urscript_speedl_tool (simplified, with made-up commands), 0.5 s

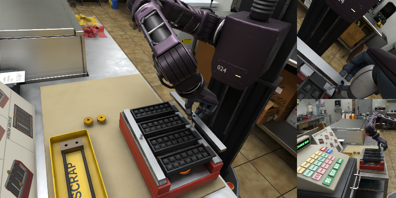R 166 348 414, 5 100 1, 89 -5 45, 13, tips 13 26 104, 20 52 105, 5 52 106, -9 35 48, -18 34 44. Base. Camera 484, 7 60 80, 99 -11 0

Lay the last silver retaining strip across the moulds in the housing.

speedl(in_tool([0.004, -0.002, 0.032, 0.04, -0.02, 0.04]), a=5)
rq_move(255)
set_thumb([0.000, 0.000, 0.000])
set_index([0.000, 0.000, 0.000])
set_middle([0.000, 0.000, 0.000])
set_ring([0.000, 0.000, 0.000])
set_little([0.000, 0.000, 0.000])
set_base([0.000, 0.000, 0.000])
